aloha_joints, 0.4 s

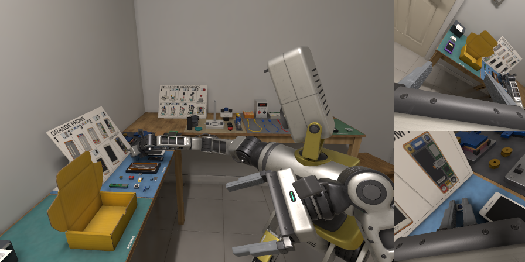R joints -34 71 48 79 -154 69 61, 290 -814 799, 12 -80 -58, -99 -15 0, 14. L joints 70 27 -25 124 -110 88 52, 427 41 1034, 56 -71 -42, -57 -70 43, 110. Torso joints 205. Camera 686 258 1322, -58 -74 -34, -78 62 -2
[1.219, 0.478, -0.445, 2.170, -1.928, 1.536, 0.910, 1.00, -0.589, 1.235, 0.842, 1.380, -2.695, 1.210, 1.065, 0.13, 0.205]

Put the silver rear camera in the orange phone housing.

[1.219, 0.479, -0.445, 2.170, -1.928, 1.536, 0.910, 1.00, -0.588, 1.235, 0.873, 1.394, -2.688, 1.230, 1.035, 0.11, 0.205]
